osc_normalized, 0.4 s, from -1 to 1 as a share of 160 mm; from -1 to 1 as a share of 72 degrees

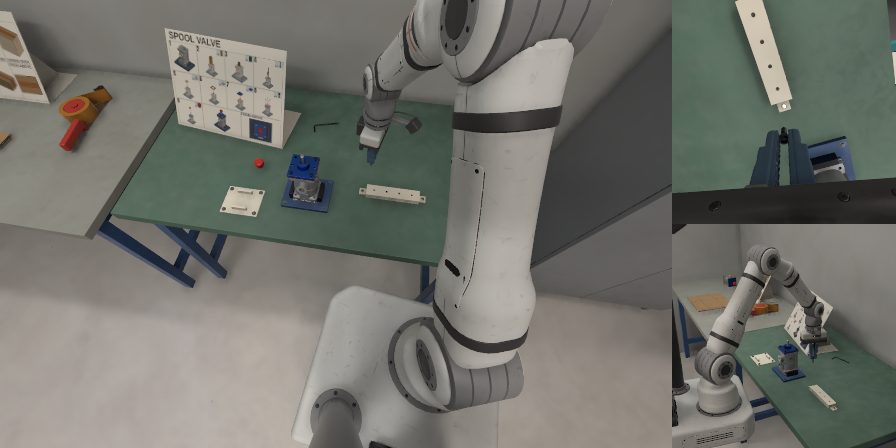R 518 221 174, 0 -1 -100, -100 10 0, 8. Camera -14 168 767, 45 13 -88, 28 -96 0

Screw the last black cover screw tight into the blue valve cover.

[-0.061, 0.386, 0.132, 0.000, 0.000, 0.466, 1.00]
